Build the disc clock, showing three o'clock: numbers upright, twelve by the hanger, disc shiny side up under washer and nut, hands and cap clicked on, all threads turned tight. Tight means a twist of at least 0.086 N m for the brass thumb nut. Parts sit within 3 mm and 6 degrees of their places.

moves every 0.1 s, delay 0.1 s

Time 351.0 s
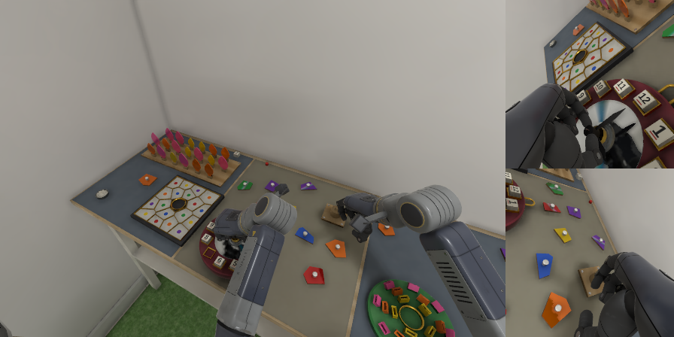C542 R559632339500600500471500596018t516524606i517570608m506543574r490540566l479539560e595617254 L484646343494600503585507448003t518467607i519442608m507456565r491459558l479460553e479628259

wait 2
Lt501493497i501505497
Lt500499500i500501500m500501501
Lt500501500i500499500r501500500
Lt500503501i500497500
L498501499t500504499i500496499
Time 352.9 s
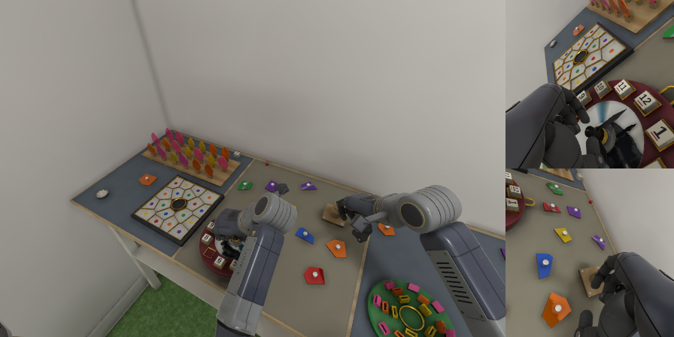C542 R560632338500600500471500596018t516524606i517570608m506543574r490540566l479539560e595617254 L484646343494600503585507448010t518471606i517435608m506457574r490459565l479462558e479628259

L497492500500501500500l500499501
L495489502500502499500
L490485504499505499500
L482482509498510498500
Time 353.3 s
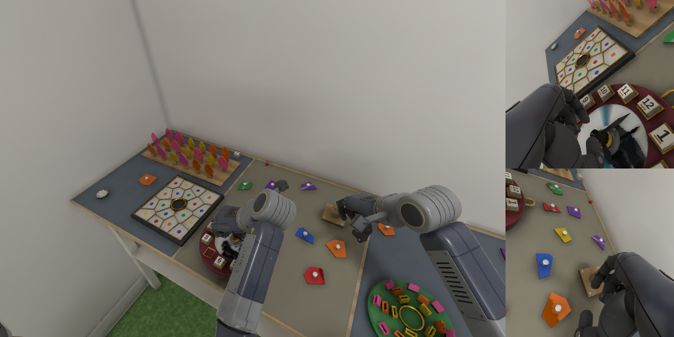C542 R560632338500600500471500596018t516524606i517570608m506543574r490540566l479539560e595617254 L483642343495600504584506446010t518471606i517435608m506457574r490460566l479461559e480627260

L476482513498513497500
L473484515498515497500
L477489513498513497500e506494510
L484495508499509498500
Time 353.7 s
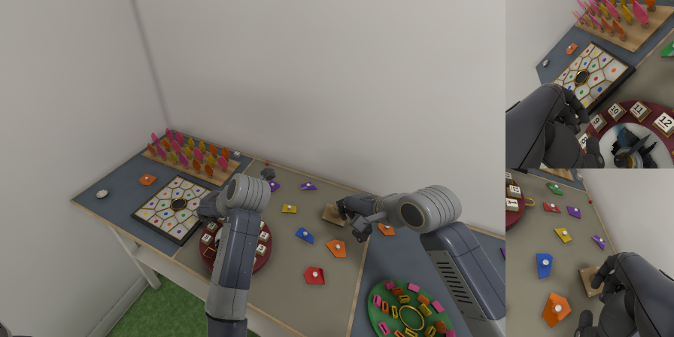C542 R560632338500600500471500596018t516524606i517570608m506543574r490540566l479539560e595617254 L475634348498600501573502432010t518471606i517435608m506457574r490460566l479461560e479627265

L492498503
L496500500500502500500
hold
hold
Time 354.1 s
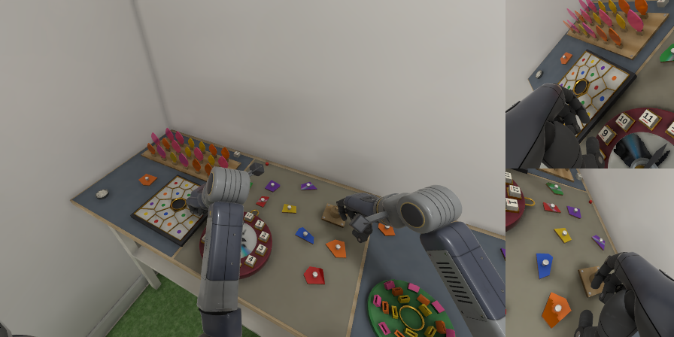C542 R560632338500600500471500596018t516524606i517570608m506543574r490540566l479539560e595617254 L471632351500600500567500426010t518471606i517435608m506457574r490460566l479461560e480626267

hold
B503507508
B509520523
B515535539
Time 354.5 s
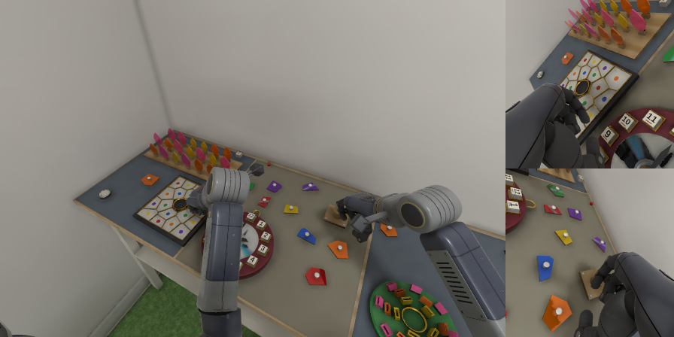C542 R559632339499600501471499596018t516524606i517570608m506543574r490540566l479539560e594617254 L470632351500600501567501426010t518471606i517435608m506457574r490460566l479461560e479626267

B518545549
B520550554
B518551557
B515539543
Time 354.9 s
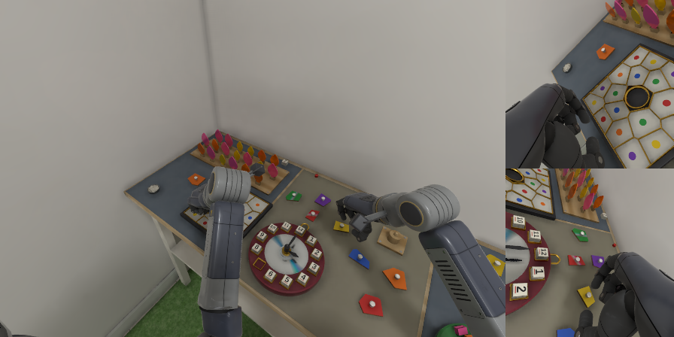C541 R562631341500600501471499596018t516524606i517570608m506543574r490540566l479539560e603618254 L473632353501600501567500426010t518471606i517435608m506457574r490460566l479461560e488626270

B510523527
B505508511
B506506511
B513516524
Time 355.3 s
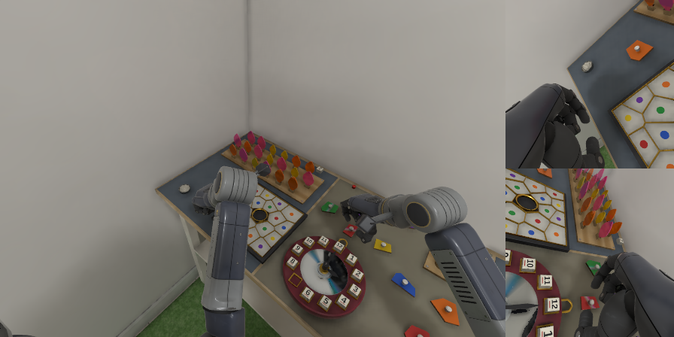C541 R565632339500600500471500596018t516524606i517570608m506543574r490540566l479539560e600618254 L476632352501600500567500426010t518471606i517435608m506457574r490460566l479461560e486626268

B523531541
B529541552
B530547556
B529545551
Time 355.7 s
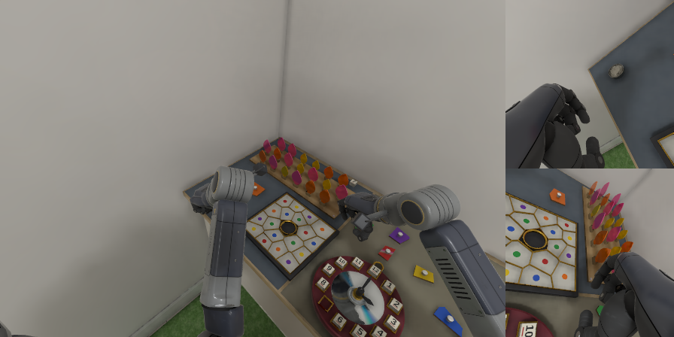C542 R563633339500600499471501596018t516524606i517570608m506543574r490540566l479539560e603618248 L474634351501600499567499426010t518471606i517435608m506457574r490460566l479461560e489626264

B522532539
B512517523
hold
hold
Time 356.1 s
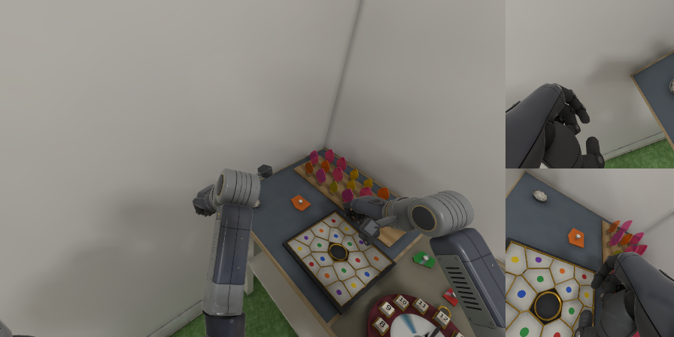C542 R567632337500600500471500596018t516524606i517570608m506543574r490540566l479539560e603619249 L478633349501600500567500426010t518471606i517435608m506457574r490460566l479461560e489626264

hold
hold
hold
L497502501
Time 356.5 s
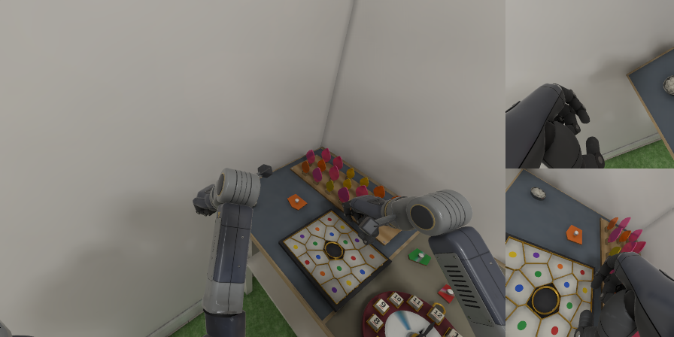C542 R566632338500600500471500596018t516524606i517570608m506543574r490540566l479539560e601619250 L477633350500600500567500426010t518471606i517435608m506457574r490460566l479461560e486626265

hold
hold
hold
hold
